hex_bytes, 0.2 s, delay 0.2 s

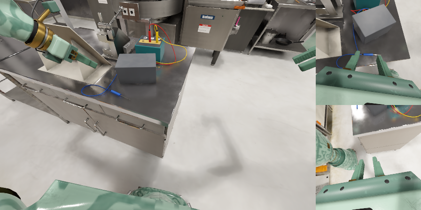R 374 161 266, -57 80 17, 29 0 96, 26. L -254 230 381, 38 80 46, 77 0 -64, 50. Base. Camera 426, 0 79 61, 100 0 0

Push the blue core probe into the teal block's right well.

800800800800800800C478008008008008008008C3835948733
